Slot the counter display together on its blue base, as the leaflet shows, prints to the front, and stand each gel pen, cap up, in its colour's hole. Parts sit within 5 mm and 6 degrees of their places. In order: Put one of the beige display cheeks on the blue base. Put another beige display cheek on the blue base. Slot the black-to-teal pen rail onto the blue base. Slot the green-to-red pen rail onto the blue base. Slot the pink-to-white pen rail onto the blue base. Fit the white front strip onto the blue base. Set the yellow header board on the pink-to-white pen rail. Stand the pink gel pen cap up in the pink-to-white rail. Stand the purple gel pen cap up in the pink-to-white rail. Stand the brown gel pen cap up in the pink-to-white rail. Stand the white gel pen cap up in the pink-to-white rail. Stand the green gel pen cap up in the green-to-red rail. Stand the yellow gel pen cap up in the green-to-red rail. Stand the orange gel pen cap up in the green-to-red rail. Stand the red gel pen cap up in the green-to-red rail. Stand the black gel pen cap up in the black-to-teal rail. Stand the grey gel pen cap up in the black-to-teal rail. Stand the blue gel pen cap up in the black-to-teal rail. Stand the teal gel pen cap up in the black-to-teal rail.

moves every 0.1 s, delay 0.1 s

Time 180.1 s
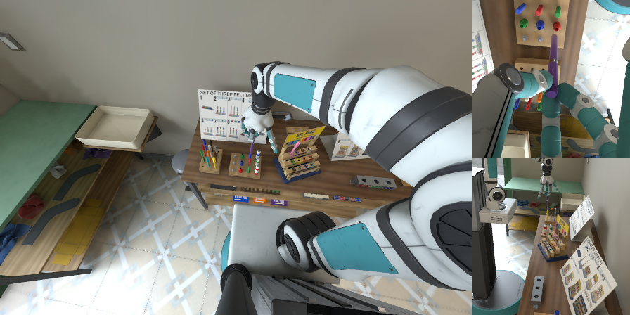C560 R522626347495600507416499445007t500489646i599468641m507509646r493509646l408470644e554530251

R561488513500501499500
R561488516
R560489519500501499500
R560489521
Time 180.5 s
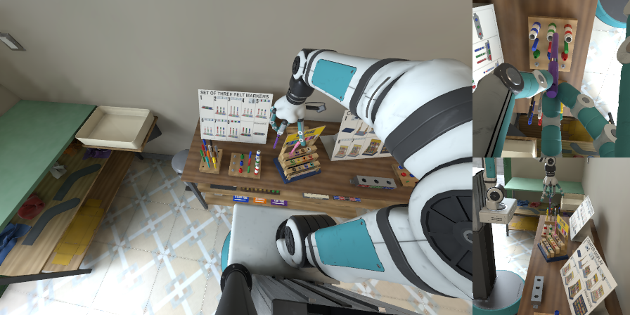C560 R548621352495600507416499446007t500489646i596469643m507509646r494509646l408470644e552530251

R559490522500501499500
R557493521
R552499520500501499500
R536513514
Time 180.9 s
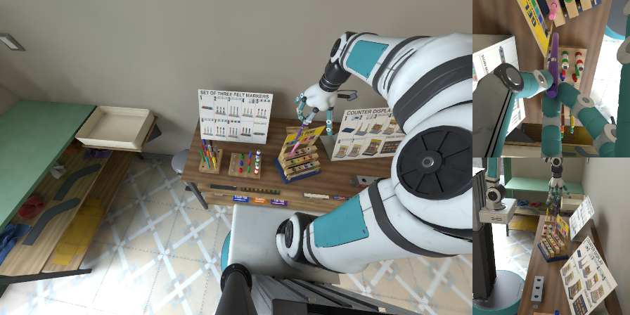C560 R573617361495600506415499447007t500489646i596469643m507509646r494509646l408470644e554530261

R518525507
R507531502
R502531500
R501530499
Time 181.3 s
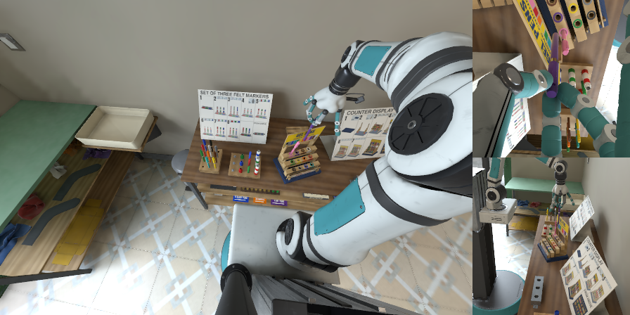C560 R583626366495600506415499448007t500489646i596469643m507509646r494509646l408470644e557531270

R500530499
R500530499
R501529499
R501523499
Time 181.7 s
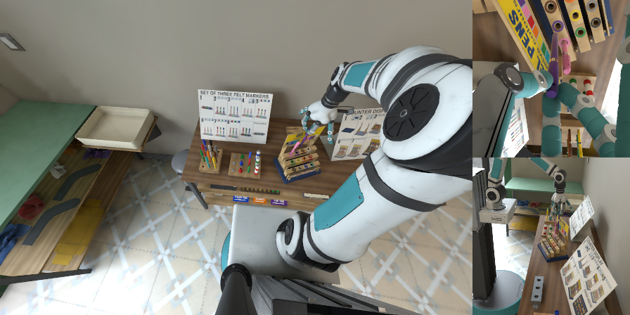C560 R583640366496600506415499448007t500489646i596469643m507509646r494509646l408470644e558532275

R501516499
R500508499
R500502498m494492494r503495497
hold
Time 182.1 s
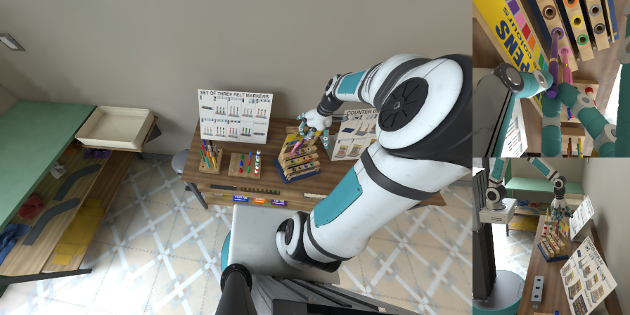C560 R583647366496600506415500448007t500489646i596469643m507509646r494509646l408470644e559533278

hold
R501499499
R501501499500501501500
R501502498500501502500
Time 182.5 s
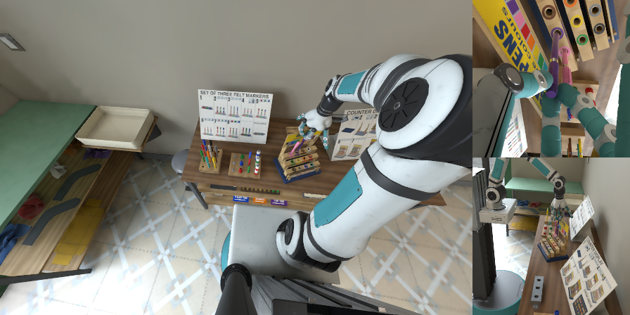C560 R583648366496600506415500448007t500489646i596469643m507509646r493508646l408470644e559533278

R501504498
R501505498
R500505499
R500505499
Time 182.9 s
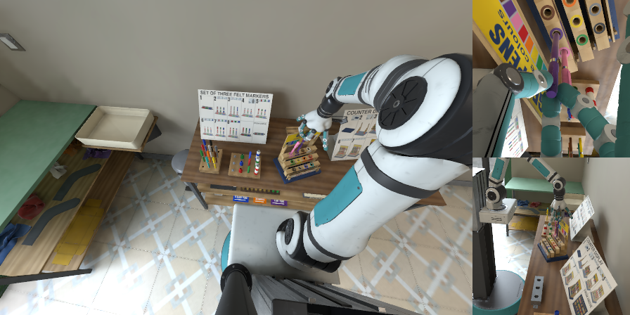C560 R583649365494600506414498448007t500489646i596469643m507509646r493508646l408470644e560533279

R500505499
R500504498
R500504498
R501505499
